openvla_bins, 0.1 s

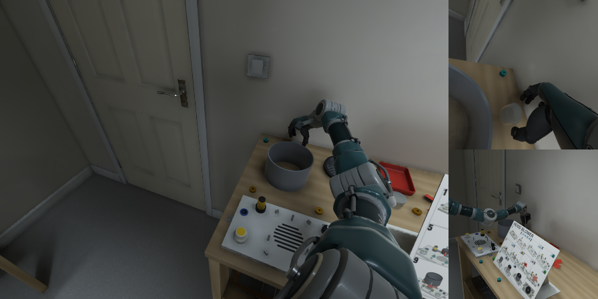R 310 -44 903, 11 70 70, -38 -62 69, 58, tips 15 10 124, 24 83 125, 6 83 125, -10 41 66, -21 39 60. Base. Head -46 40. Camera 1492, 0 -76 -65

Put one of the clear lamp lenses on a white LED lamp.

128 133 133 128 128 128 155 128 128 128 128 128 128 128 128 128 128 128 128 128 128 128 128 128 128 128 128
